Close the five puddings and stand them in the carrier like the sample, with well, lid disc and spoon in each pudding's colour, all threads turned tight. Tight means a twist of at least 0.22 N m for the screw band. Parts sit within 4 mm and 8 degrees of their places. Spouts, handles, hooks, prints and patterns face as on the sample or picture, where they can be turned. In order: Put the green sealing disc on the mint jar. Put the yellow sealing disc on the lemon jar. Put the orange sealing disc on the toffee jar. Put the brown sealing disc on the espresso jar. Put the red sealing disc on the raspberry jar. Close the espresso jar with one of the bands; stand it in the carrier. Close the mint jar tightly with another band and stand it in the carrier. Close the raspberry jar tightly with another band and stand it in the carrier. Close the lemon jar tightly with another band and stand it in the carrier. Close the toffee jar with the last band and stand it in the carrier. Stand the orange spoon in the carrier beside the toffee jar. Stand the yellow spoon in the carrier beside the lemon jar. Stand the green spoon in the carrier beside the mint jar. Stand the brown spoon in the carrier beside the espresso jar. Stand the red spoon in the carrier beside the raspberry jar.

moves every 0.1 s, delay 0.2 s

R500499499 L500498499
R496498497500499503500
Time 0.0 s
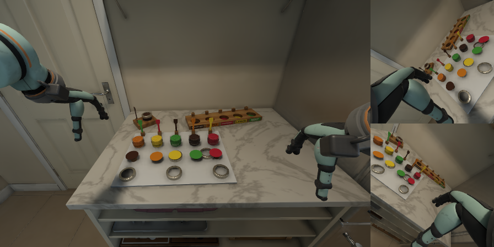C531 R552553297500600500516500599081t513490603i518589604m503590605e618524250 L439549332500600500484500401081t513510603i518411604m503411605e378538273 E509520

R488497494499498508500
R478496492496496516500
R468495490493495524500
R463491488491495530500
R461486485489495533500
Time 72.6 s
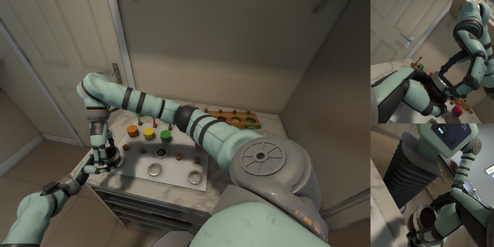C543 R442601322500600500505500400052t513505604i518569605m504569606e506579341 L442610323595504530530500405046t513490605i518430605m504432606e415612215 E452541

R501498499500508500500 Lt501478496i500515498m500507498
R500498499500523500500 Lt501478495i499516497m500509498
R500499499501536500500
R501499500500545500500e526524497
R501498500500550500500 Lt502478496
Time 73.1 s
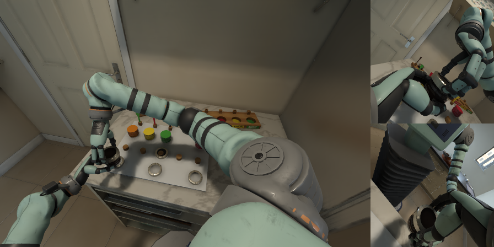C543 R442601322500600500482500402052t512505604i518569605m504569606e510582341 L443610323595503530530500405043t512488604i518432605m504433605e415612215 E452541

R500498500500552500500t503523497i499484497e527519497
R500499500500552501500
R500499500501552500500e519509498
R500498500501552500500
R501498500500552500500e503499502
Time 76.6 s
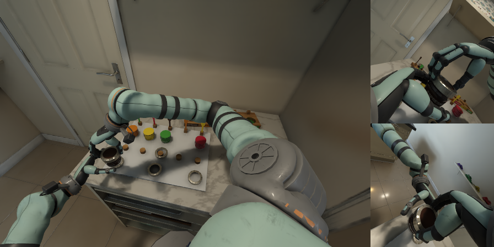C543 R442602323501600501403501474052t514505604i518569605m504568606e531579347 L442610323595504530530500405068t512501605i518420605m503421605e414611215 E452541

R501498497500449501500
R501498497500449500500t500524498m500493498
R501498498501450500500
R500497498501457500500
R500498498501467500500
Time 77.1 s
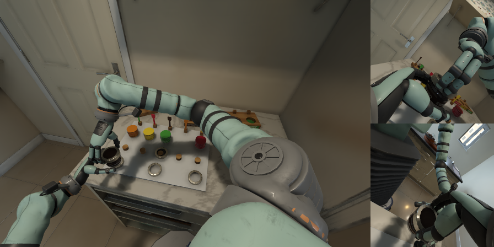C543 R442602323500600500466499406052t513505604i518569605m504568605e519577346 L442610323595504530530500405068t512501605i518420605m503421605e414611215 E452541

R501498498501482500500
hold
hold
hold
hold
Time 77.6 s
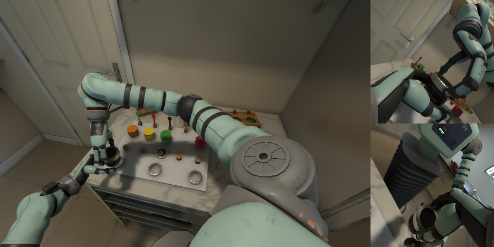C543 R442601322499600500506500400052t512505605i518569605m503569605e509572345 L443610323595503530530500405068t512501605i518420605m503421605e415612215 E452541

hold
Lt500498500i500503500m500503500
Lt500495500i500505500m500505500
Li500506500m500505500
Lt500496500i500506500m500505500
Lt500496500i500506500m500505500
Lt500496500i500505500m500505500
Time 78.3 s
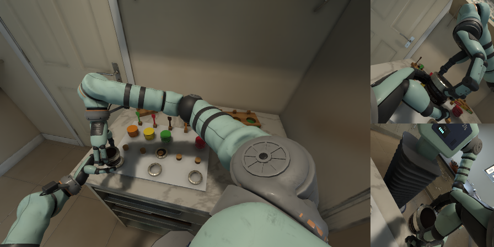C543 R442601322500600500506500400052t512505605i518569605m503569605e509572345 L443610323595504530530500405060t513498605i518425605m503425605e414612215 E452541

Lt500496500i500505500m500505500
Lt500496500i500501500m500505500
Lt500496500m500505500
Lt500496500i500499500m501500500
Lt500496500m500499500
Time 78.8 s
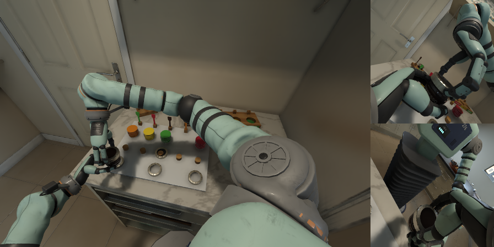C543 R442601322500600500506500400051t512505605i518569605m503569605e509572345 L442610323595504530530500405049t513492605i518431605m503432605e414611215 E452541

Lt501493500i500505500m500503500
Lt502479496i499516498m500510498
Lt503466490i499525495m500515496
Lt503463488i499526494m500515496
Rt503524498 Lt504462487i500527493m501517496
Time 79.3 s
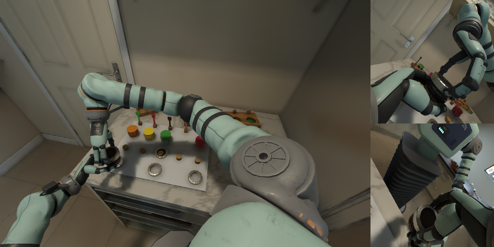C543 R442601322500600500506500400051t512505605i518569605m503569605e509572345 L443610323595504530530500405044t513488605i518431605m503433605e414612215 E452541

hold
hold
hold
R501499499500514500500e508509500
R500499499500529500500
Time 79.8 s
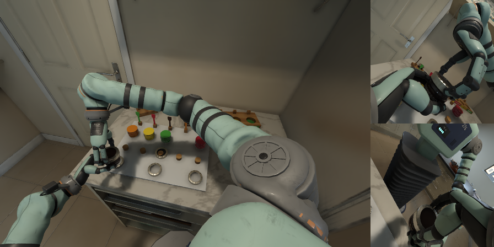C543 R442601322499600500506500400051t512505605i518569605m503569605e509572345 L443610323595504530530500405041t513487605i519433605m504434605e415611215 E452541

R501499500500539500500
R501499500500544500500
R500499500500547500500
R500499500500548500500e529509502
R500499500500548501500
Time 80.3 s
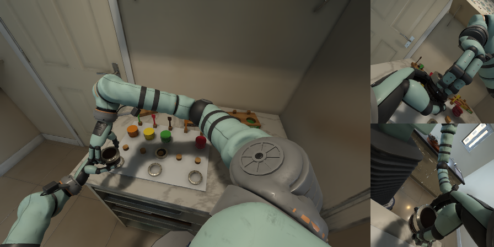C543 R442602322500600501453501412051t512505605i518569605m503569605e520577346 L443610323595504530530500404041t513487605i519433605m504434606e415612215 E452541

R500499499500546501500 L499498498
R500499499500540501500
R500499499500532501500e505499501
R500498500500525500500
R500498500500520500500t507523498m500491499
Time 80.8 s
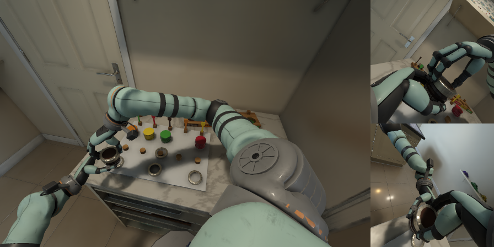C543 R442602323500600500403500477051t511505605i518569605m504569605e531578348 L442610323595504529529500404041t512487605i519433605m504434606e414611215 E452541

R500499500500512500500t510523498i497484498
Rt512523498
Rt513523497 Lt505463486m499518494
hold
Rt514523497m499491498 Lt504471492i498521495m500514496
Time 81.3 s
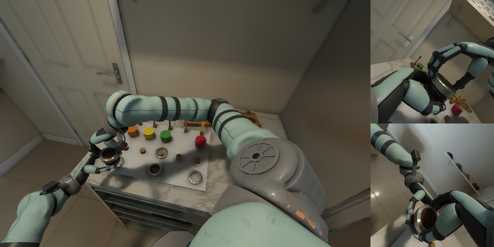C543 R441602323500600500400500505051t507506604i520569605m504570605e531577348 L443610323596504528528500404041t512486605i519432605m504434606e414611215 E452541

R501498500500498500500 Lt501490499i499507499m501504499
R501498499500495500500t514523497 Lt500501500i501500500m501499500
R501499499500496500500 Lt500501500i501498500m501498500
Rt504522497i498482497 Lt500501500i501497500m500497500
Rt499522497m501494499 Lt501501500i500497500m500497500
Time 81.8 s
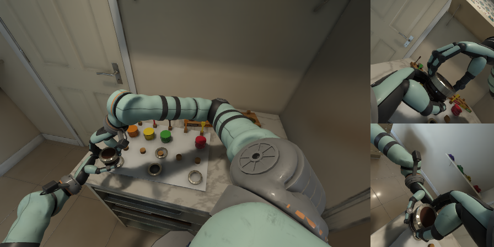C543 R441601323500600500400500500051t516506605i518570605m503569605e531577348 L443610323596504529529500404042t512488604i518433605m504434606e414611215 E452541

Rt496522497 Lt501505500i500494500m500494500
Lt501511500i499490500m500490500
Rt496523498 Lt501514499i499489500m500489499
R500498498 Lt500508500i499494500m500494500
R501497499t497523498i501483498 L499498498t500502500i499499500m499498500
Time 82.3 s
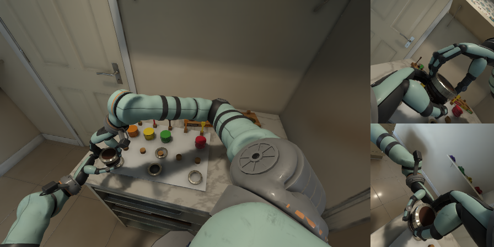C543 R442602323500600500400500499051t518505605i516570605m503567605e532577348 L442610323595504530530500405056t512495605i519425606m504426606e414611215 E452541

R504494503500501500500 L493498496m499500500
R509491510500502500500 L486498494
R520490523500504500500 L475499490
R529492534501507500500t499524497m501494499e536491501 L465499487i500501500
R534494541501510500500e542490499 L461498486t500499500
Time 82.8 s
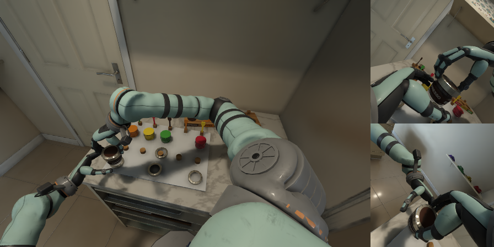C543 R445600327500600500400500501051t514505605i518569605m503568605e538574349 L438610322595504530530500404069t512502604i518420606m503420606e412611213 E452541

R536496544500511500500e542489496 L461498486
R536497545500512499500 L461499486
R536498544500513499500 L462498487
R536499544501514500500 L470498489
R536498544501514500500 L480498492
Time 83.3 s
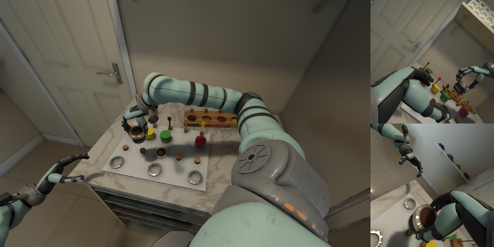C543 R463598351500600500402500521051t513505605i518569605m503568605e561567346 L416610315595504530530500405068t512501604i518421606m503420606e406606211 E452541

R537498544500515499500 L491498495
R537498544500515499500e521488491
R537498545501515499500e517490492
R536498544501516500500e513492493
R535498544501516500500 L500499499
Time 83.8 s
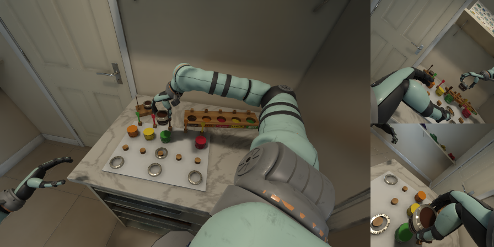C543 R482598373500600499410500544051t513505605i518569605m503568605e573560342 L408610312595504530530500405068t512501604i518421606m503420606e404605211 E452541

R536499544501515499500
R536504543500514499500
R535510542500513499500
R531522538501513500500
R526533532501512500500
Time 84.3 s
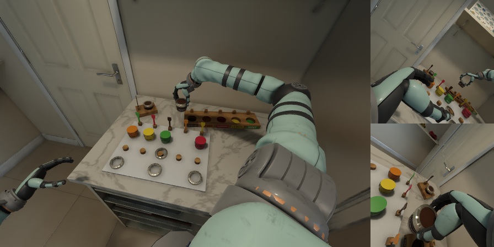C543 R502599399500600499426500568051t512505605i518569605m503568605e578557339 L408611313595504530530500405068t512501604i518421606m503420606e404605211 E452541

R519541522501510499500
R511545513501508499500 L500498498
R504536504501505499500
R500522499500503500500
R499510498
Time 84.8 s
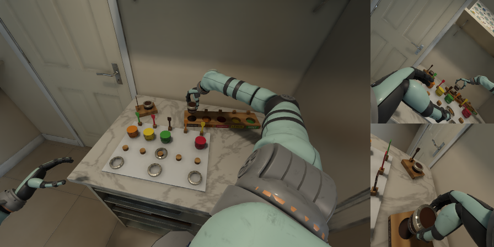C543 R515618414500600500442500581051t512505605i518569605m503568605e575568339 L408611312595504530530500405068t512501604i518421606m503420606e404605211 E452541

hold
R500498498501500499500
hold
hold
R499498498
